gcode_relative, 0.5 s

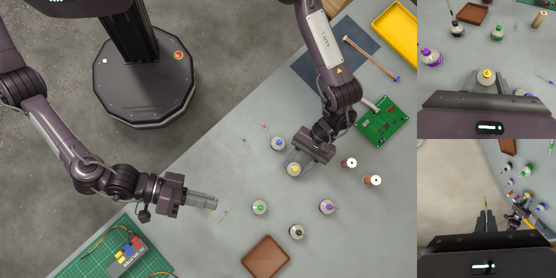R 637 288 219, 30 95 -13, -54 6 -84, 4. L 566 538 21, 60 -47 -65, -61 -79 0, 41. Camera 607 281 994, -15 1 -99, 8 100 0

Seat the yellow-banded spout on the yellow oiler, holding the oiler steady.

T1 G91 G1 X1.6 Y-3.4 Z2.0 A2.1 B5.2 C-0.2 S0.0
T2 G91 G1 X0.4 Y-1.1 Z15.2 A0.4 B0.0 C0.0 S1.4
